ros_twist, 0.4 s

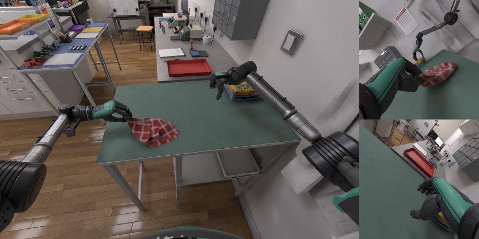R 648 -266 1005, 17 1 -99, 98 8 17, 59, tips 15 10 124, 21 84 125, 4 84 125, -13 84 121, -28 87 109. L 555 148 962, 5 -70 -71, -5 71 -70, 0, tips 16 -47 121, 22 -57 125, 4 -54 125, -13 -51 122, -27 -52 109. Base. Head -8 45. Camera 93 -11 1423, 68 -10 -73, -14 -99 0

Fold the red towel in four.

right_twist: {linear: {x: 0.000, y: 0.000, z: 0.000}, angular: {x: 0.00, y: 0.00, z: 0.00}}
right_gripper: {position: 0.060}
right_thumb: {thumb_x: 0.000, thumb_y: 0.000, thumb_z: 0.000}
right_index: {index_x: 0.000, index_y: 0.000, index_z: 0.000}
right_middle: {middle_x: 0.000, middle_y: 0.000, middle_z: 0.000}
right_ring: {ring_x: 0.000, ring_y: 0.000, ring_z: 0.000}
right_little: {little_x: 0.000, little_y: 0.000, little_z: 0.000}
left_twist: {linear: {x: 0.010, y: -0.083, z: 0.167}, angular: {x: 0.09, y: -0.01, z: -0.04}}
left_gripper: {position: 0.000}
left_thumb: {thumb_x: 0.000, thumb_y: 0.000, thumb_z: 0.000}
left_index: {index_x: 0.000, index_y: 0.000, index_z: 0.000}
left_middle: {middle_x: 0.000, middle_y: 0.000, middle_z: 0.000}
left_ring: {ring_x: 0.000, ring_y: 0.000, ring_z: 0.000}
left_little: {little_x: 0.000, little_y: 0.000, little_z: 0.000}
cmd_vel: {linear: {x: 0.000, y: 0.000}, angular: {z: 0.000}}
head: {pan: 0.00, tilt: 0.00}
